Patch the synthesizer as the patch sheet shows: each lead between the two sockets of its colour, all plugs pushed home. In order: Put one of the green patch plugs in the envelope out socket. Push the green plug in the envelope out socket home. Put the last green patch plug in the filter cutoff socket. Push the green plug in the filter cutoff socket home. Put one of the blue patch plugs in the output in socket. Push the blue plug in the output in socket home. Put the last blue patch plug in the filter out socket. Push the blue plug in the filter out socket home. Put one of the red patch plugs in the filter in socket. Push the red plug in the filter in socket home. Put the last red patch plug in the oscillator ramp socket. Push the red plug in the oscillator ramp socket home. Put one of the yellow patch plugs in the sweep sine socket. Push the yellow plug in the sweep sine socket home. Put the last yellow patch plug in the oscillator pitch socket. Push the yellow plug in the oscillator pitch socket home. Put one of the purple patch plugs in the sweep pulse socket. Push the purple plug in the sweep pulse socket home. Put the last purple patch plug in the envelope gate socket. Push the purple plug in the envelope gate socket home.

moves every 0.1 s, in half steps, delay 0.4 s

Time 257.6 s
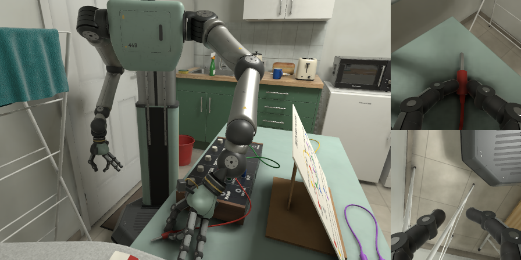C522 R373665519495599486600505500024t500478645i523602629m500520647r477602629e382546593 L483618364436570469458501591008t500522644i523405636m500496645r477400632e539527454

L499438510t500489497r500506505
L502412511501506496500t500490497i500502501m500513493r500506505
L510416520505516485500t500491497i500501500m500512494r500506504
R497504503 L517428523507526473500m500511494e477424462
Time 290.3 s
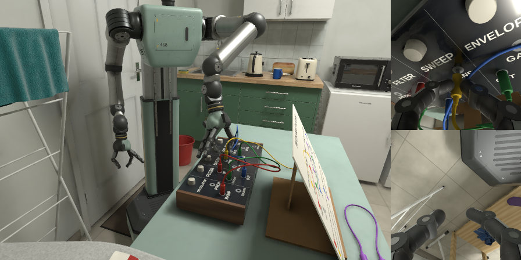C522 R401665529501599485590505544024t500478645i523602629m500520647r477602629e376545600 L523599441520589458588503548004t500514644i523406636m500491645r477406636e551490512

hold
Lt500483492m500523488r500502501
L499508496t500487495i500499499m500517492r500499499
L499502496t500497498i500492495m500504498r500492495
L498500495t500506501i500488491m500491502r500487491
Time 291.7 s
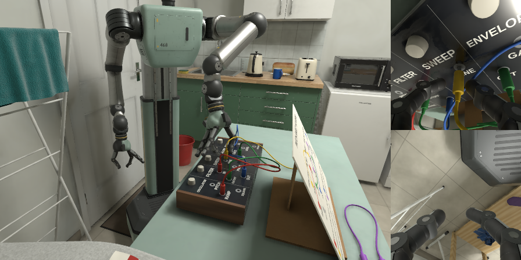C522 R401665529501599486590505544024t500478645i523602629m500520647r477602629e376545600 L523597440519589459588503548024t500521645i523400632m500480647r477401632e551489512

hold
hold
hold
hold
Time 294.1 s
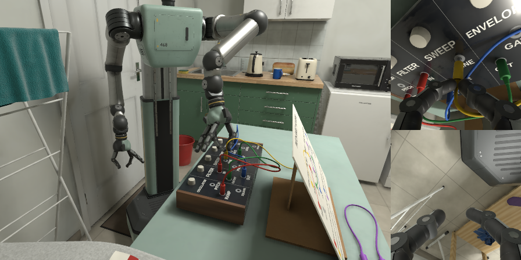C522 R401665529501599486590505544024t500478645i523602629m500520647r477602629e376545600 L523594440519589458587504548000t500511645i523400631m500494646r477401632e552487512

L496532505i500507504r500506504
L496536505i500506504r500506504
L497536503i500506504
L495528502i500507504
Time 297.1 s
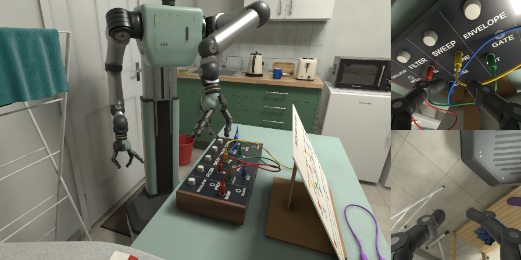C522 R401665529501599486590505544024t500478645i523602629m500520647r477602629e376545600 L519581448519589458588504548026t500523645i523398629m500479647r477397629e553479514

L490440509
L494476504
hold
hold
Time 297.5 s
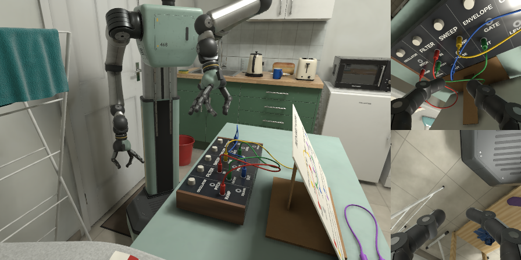C522 R401665529501599486590505544024t500478645i523602629m500520647r477602629e376545600 L517561451519589458588504548026t500523645i523398629m500479647r477397629e555466518

hold
hold
B502493503
B505480510
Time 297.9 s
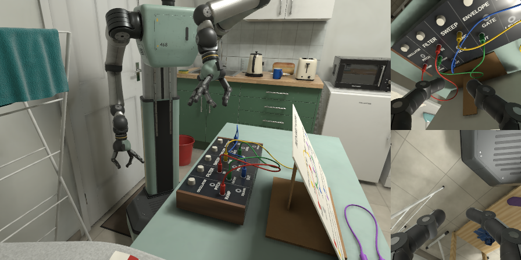C522 R401665529501599486590505544024t500478645i523602629m500520647r477602629e376545600 L517556452519589458588504548026t500523645i523398629m500479647r477397629e554461520

B510465519
B512453526
B513449527
B512455522
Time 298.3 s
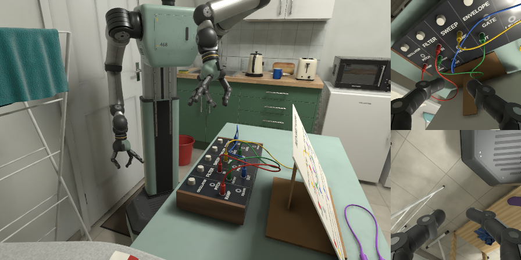C522 R401665527501599485589506544024t500478645i523602629m500520647r477602629e375545599 L517555451519589458587504548026t500523645i523398629m500479647r477397629e554461519

B509467516
B506482509
hold
hold
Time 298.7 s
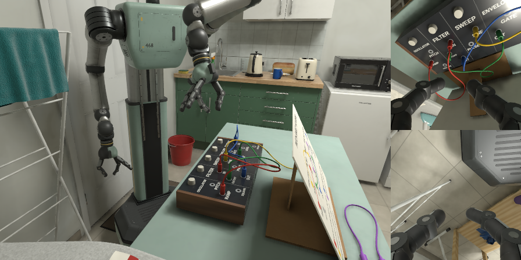C522 R388666508503599486586505551024t500478645i523602629m500520647r477602629e360544582 L509556440523589461584503555026t500523645i523398629m500479647r477397629e545461515

hold
hold
hold
hold
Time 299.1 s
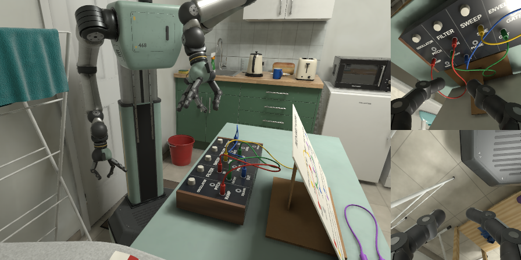C522 R385665503503599486585505553024t500478645i523602629m500520647r477602629e353544572 L508556438523589461582503557026t500523645i523398629m500479647r477397629e541460513

hold
hold
hold
hold
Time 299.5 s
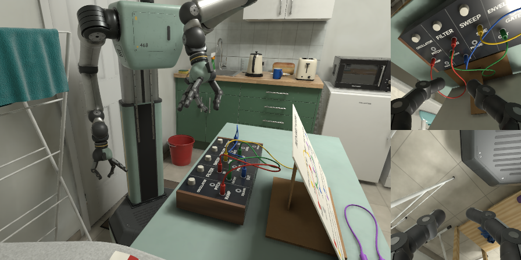C522 R385665503503599486585505553024t500478645i523602629m500520647r477602629e353544573 L508556438524589461582503557026t500523645i523398629m500479647r477397629e541460512

R499500502 L524508510509522503500
L548518515521542507500
R501502503 L561522519526550509500
L559522518527550507500
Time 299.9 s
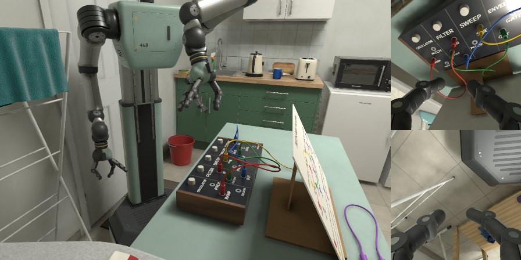C522 R385665503503599486585505553024t500478645i523602629m500520647r477602629e353544573 L508556438523589461582503557026t500523645i523398629m500479647r477397629e541460512

L554522516527548503500
L550520515527548501500e489514482
L552520516528550497500e473508467
L550520513527550495500
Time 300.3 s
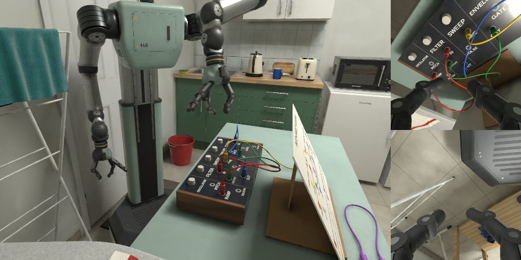C522 R385665503503599486585505553024t500478645i523602629m500520647r477602629e353544573 L518559440509595470595500530026t500523645i523398629m500479647r477397629e551463520

L552522516526550492500
L553522518527548490500
L554522521525548490500e450534438
L553522523521548488500e456538444
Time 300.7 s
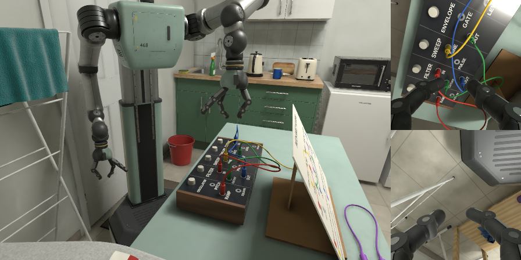C522 R385665503503599486585505553024t500478645i523602629m500520647r477602629e353544573 L530564443502599488600498493026t500523645i523398629m500479647r477397629e553463522

L555524530521550488500e458538450
L558524533519552488500e466540457
L560524536517550487500e475540464
L560526536515550486500e480542467
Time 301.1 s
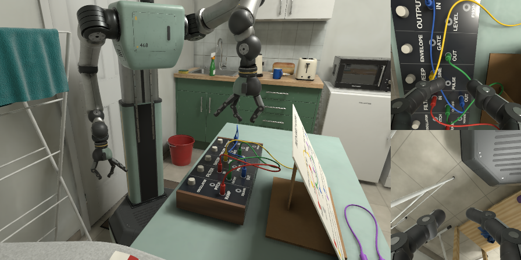C522 R385665503503599486585505553024t500478645i523602629m500520647r477602629e353544573 L542568447507600505590496456026t500523645i523398629m500479647r477397629e547463516

L560526534515552486500e488544475
L562526536514552484500e501550484
L560524534511552481500e506544489
L558528533509550480500e508546490
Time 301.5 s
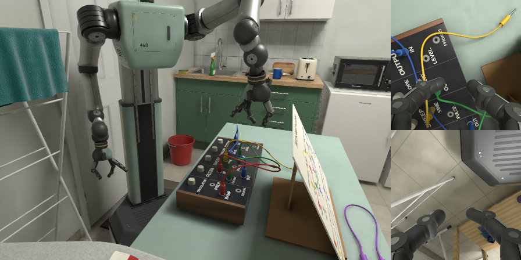C522 R385665503503599486585505553024t500478645i523602629m500520647r477602629e353544573 L556573452520597513566496425026t500523645i523398629m500479647r477397629e546465514

L557534520509546474500e496552480
L552544503509542467500e487574466
L547554487507538462500e481598457
L544562477502532456500e475616457
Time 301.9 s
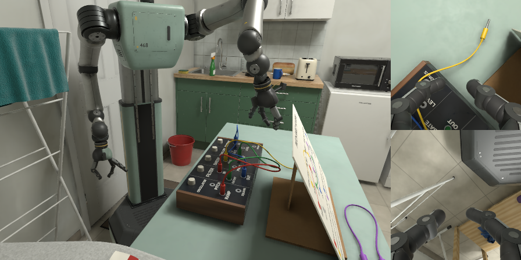C522 R385665503503599486585505553024t500478645i523602629m500520647r477602629e353544573 L570578458537592510531498405026t500523645i523398629m500479647r477397629e550468516

Re508520488 L543562479499530455500e473620463
L536554483499526461500e474606472
L520530492497514478500e479574482
L502512501497504490500
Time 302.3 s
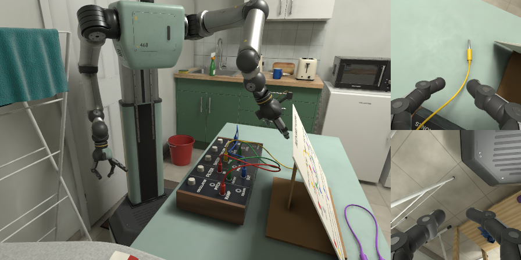C522 R385665503503599486585505553024t500478645i523602629m500520647r477602629e353544573 L582588457560580500500500400026t500523645i523398629m500479647r477397629e552478515

L496502505
hold
hold
hold
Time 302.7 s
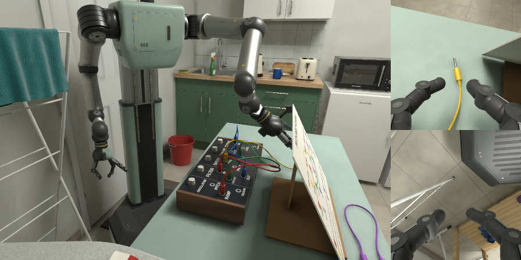C522 R385665503503599486585505553024t500478645i523602629m500520647r477602629e354544573 L590596452576565489485501401026t500523645i523398629m500479647r477397629e550494512

L499500508
hold
hold
hold
L515526499500490500500e472560482
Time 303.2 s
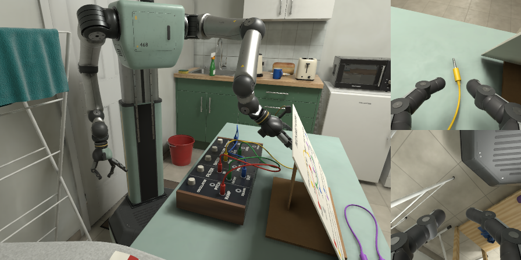C522 R385665503503599486585505553024t500478645i523602629m500520647r477602629e354544573 L589597452576564489485501401026t500523645i523398629m500479647r477397629e550495512

L534554493500482500500e459604479
L539568497502480501500e446622479
L523568500503484503500e431616478
L502562505
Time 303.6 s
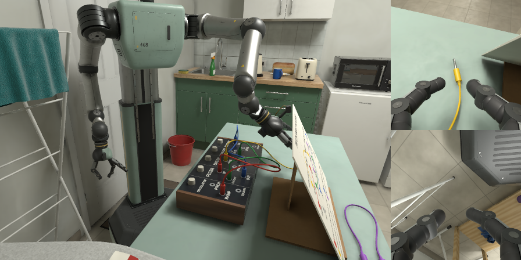C522 R385665503503599486585505553024t500478645i523602629m500520647r477602629e354544573 L589597453576564489485500401026t500523645i523398629m500479647r477397629e550494512

L490548511
L482538511501502503500
L476536509
L472530507
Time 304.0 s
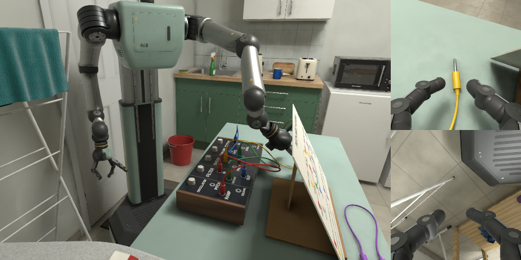C522 R385665503503599486585505553024t500478645i523602629m500520647r477602629e353544573 L597610449576565500498502400026t500523645i523398629m500479647r477397629e545512510

L467528510
L464522511502508505500
L462522512
Lr500502502
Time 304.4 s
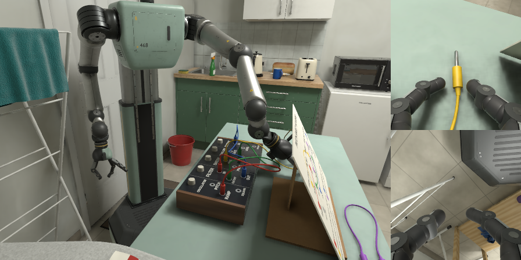C522 R385665503503599486585505553024t500478645i523602629m500520647r477602629e353544573 L599618450576565502501501400026t500523645i523398629m500479647r477397629e539520509

hold
Lt500501501
L462526512r500503503
L462530512
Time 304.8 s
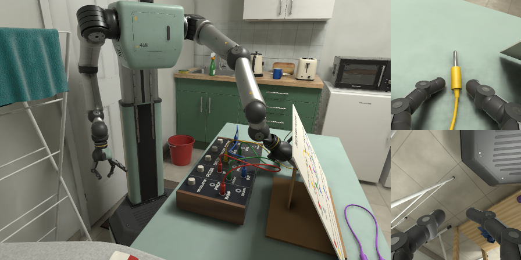C522 R385665503503599486585505553024t500478645i523602629m500520647r477602629e354544573 L599619449577564501501501400025t500522644i523398629m500479647r477396628e538521509

hold
Lr500503503
Lt500503502r500504504
Lr500505504
Lt500501501m500502500r500504503
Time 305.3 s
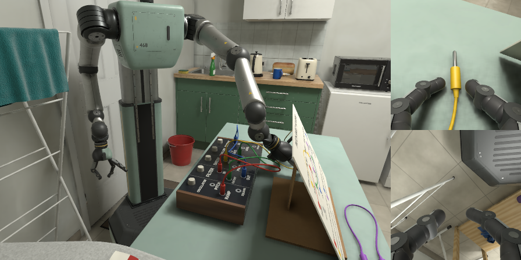C522 R385665503503599486585505553024t500478645i523602629m500520647r477602629e354544573 L599619449577563501501500400024t500521644i523398629m500479647r477395627e537522509

Lt500496501m500506500r500502502
L459532513t500495500
Lm500506500
Lt500495500m500506500
L458532517m500506499
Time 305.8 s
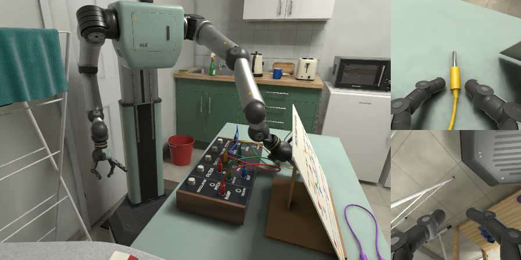C522 R385665503503599486585505553024t500478645i523602629m500520647r477602629e354544573 L600619449578563501501500400023t500521645i523398629m500479647r477396627e537522509

Lt500495500m500506499
Lt500498500m500501500
Lt500497499i500501501m500505498
Lt500493497i500504503m500511495r500506506
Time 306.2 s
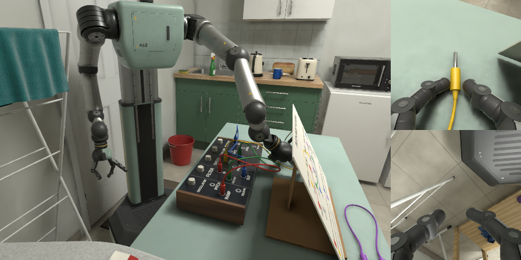C522 R385665503503599486585505553024t500478645i523602629m500520647r477602629e354544573 L600619449578563501501500400014t500517645i523398629m500486647r477394626e537522508

Lt500491496i500506505m500515493r500508507
L458528517t500489496i500506505m500515494
L460514518t500488496i500506505m500514494
L466494518504506508500i500506505
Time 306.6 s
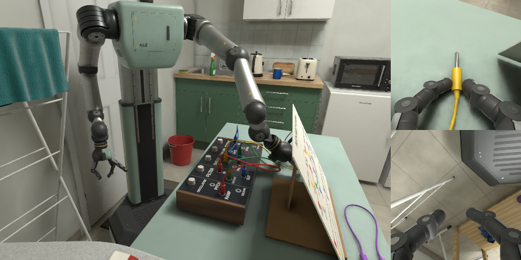C522 R385665503503599486585505553024t500478645i523602629m500520647r477602629e354544573 L600619449578563501501500400011t500517645i523398629m500488647r477394626e537522508

L480456516t500488495i500507505m500515493r500506505
L484422516501506504500t500491497i500507504m500512495r500506505
L462412519500502513500t500493497i500507504m500509496r500506505
L431422523500494525500t500492497i500507504m500511495r500507505
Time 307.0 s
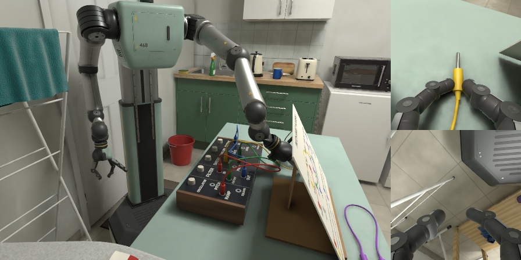C522 R385665503503599486585505553024t500478645i523602629m500520647r477602629e354544573 L599619449577564501501501400008t500516645i523404634m500491646r477398630e538521509

L409434524498482537500t500491496i500507504m500513494r500507505
L400444525495472545500t500490496i500507504m500515493r500506504e492466487
L396448525490466547500t500489495i500506503m500517492r500506504e492458487
Re505520485 L396446525487466549500t500489496e498446495
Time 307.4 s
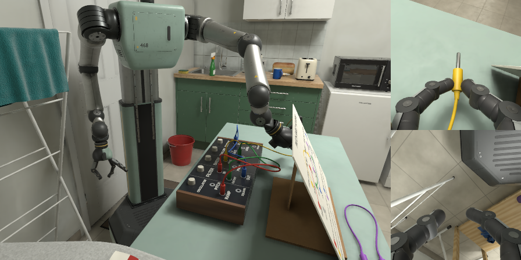C522 R385665503503599486585505553024t500478645i523602629m500520647r477602629e354544573 L598603451574567499499500400008t500515645i523412640m500490646r477405635e550507513

L397448528485468548500i500503501e502442505
L402446527482466545500r500501500e511444518
L405448529479466543500e517454529
L406448527477468543500e520456539
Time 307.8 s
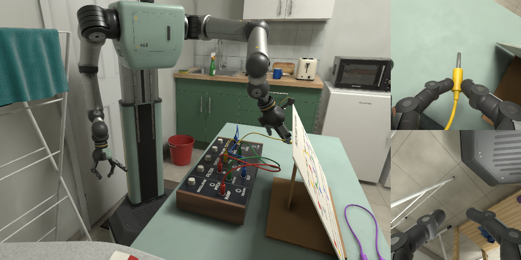C522 R385665503503599486585505553024t500478645i523602629m500520647r477602629e353544573 L579590455551586506519496402007t500515644i523420644m500490646r477412641e556494518

L405450529475468542500r500503501e527476552
L404448526472468539500r500504502
L410454515471466534500
L421464496473462529500r500505502
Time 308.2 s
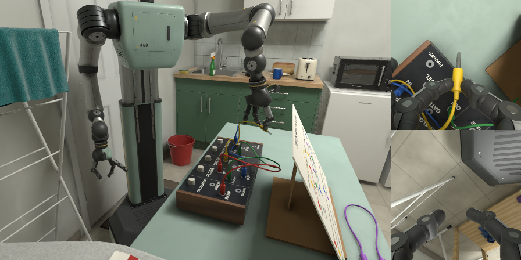C522 R385665503503599486585505553024t500478645i523602629m500520647r477602629e353543573 L558578459520598500543491410007t500515644i523423645m500490646r477416642e563479528

L436484465478454522500
L452500437483450518500t500491496m500515493
L457506422487446514500t500492497m500513494
L462506421487446512500t500491496m500515493
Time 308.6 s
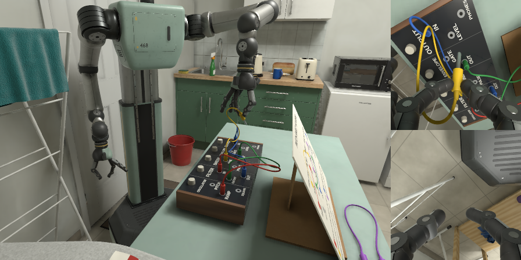C522 R385665503503599486585505553024t500478645i523602629m500520647r477602629e353544573 L538567463495598481566489426007t500515644i523423645m500490646r477419644e571475545

L461506423484446509500t500490496m500516492
L463506424483446507500t500489496m500518492
L463506424482444504500
L462508421482444504500
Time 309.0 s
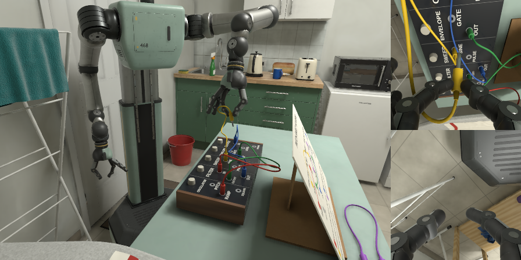C522 R385665503503599486585505553024t500478645i523602629m500520647r477602629e353544573 L528565450492593465590491457007t500515644i523423645m500490646r477423645e570480541

L460508420480444502500
L459508422481444500500
L461506423482444498500
L460508425482444496500
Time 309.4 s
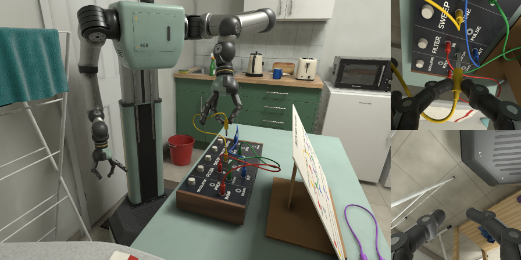C522 R385665503503599486585505553024t500478645i523602629m500520647r477602629e353544573 L521566433504588453600494497007t500515644i523423645m500490647r477423645e562485526

L466526439485454495500
L470550458489464494500
L482574483493478495500
L490590503e452556485
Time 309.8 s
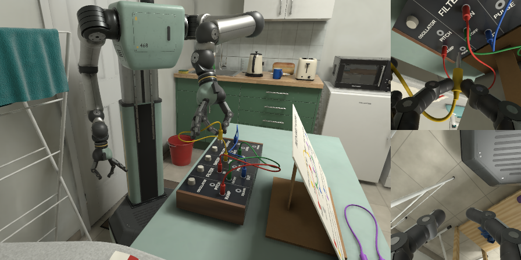C522 R385665503503599486585505553024t500478645i523602629m500520647r477602629e353544573 L513567414524581447592499539007t500515645i523423645m500490647r477423645e544489507

L500580513e474546495
L500560513
L498532512t500490496m500515493
L497512509t500494498m500510496
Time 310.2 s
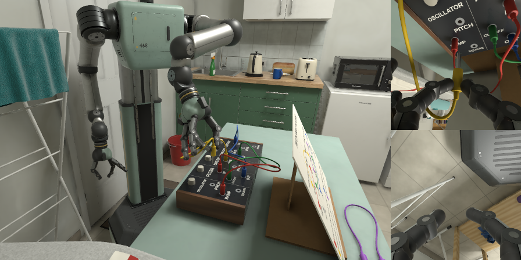C522 R385665503503599486585505553024t500478645i523602629m500520647r477602629e353544573 L507577403540576449578500562007t500515645i523423645m500490647r477423645e524498496

Lt500495498i500499500m500508496r500499500
Li500497499r500497499
Li500497499m500509496
Li500497499r500497499
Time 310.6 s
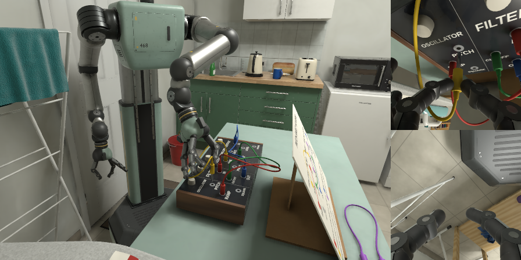C522 R385665503503599486585505553024t500478645i523602629m500520647r477602629e353544573 L507590403541576449578500563007t500515645i523423645m500490647r477423645e522505496

L501500509
hold
hold
L499502510
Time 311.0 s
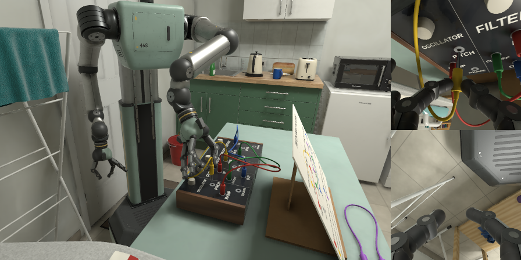C522 R385665503503599486585505553024t500478645i523602629m500520647r477602629e353544573 L507590403541576449578500563008t500515645i523420644m500489647r477420644e522505496

Li500499499r500499499
hold
L502502505501498503500
L506504502504498506500
L506506500506500508500
L503508503
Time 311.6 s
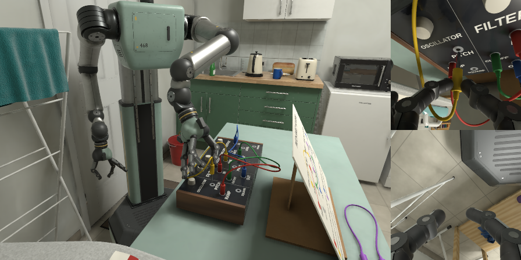C522 R385665503503599486585505553024t500478645i523602629m500520647r477602629e353544573 L507590404541576449578500563008t500515645i523418644m500489647r477418643e522505496

L500510506
L497512508
L497512508
L499512508
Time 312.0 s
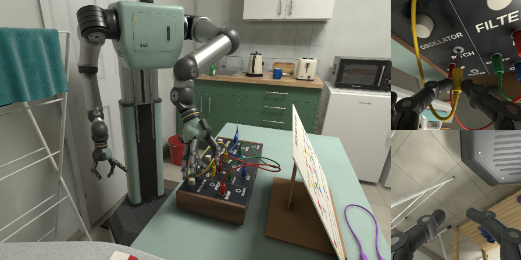C522 R385665503503599486585505553024t500478645i523602629m500520647r477602629e353544573 L508591402538579451578502563008t500515645i523417643m500489647r477417643e523505496

L499512508
hold
hold
hold
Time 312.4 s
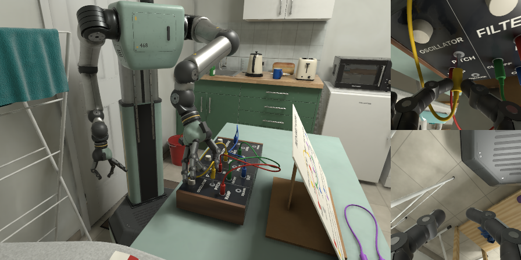C522 R385665503503599486585505553024t500478645i523602629m500520647r477602629e353544573 L508593402537579451578502563008t500515645i523417643m500489647r477417643e523506496

Lt500496499m500507498
L501504509t500498499m500503499
Lt500501500m500499500
L499502508502498501500
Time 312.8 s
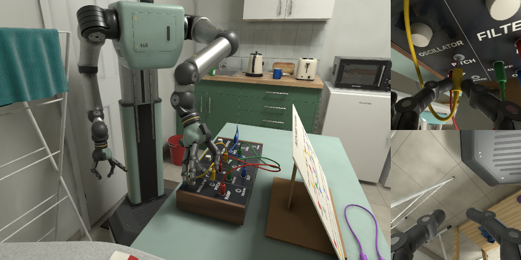C522 R385665503503599486585505553024t500478645i523602629m500520647r477602629e353544573 L508594402538579451578502563008t500515645i523417643m500489647r477417643e522507496

L500500506510498508500t500501500
L501496504516500514500t500501500m500499500
L503492503519500517500t500503500m500497500
L502492505519500517500t500506500i500494497m500493500r500494497
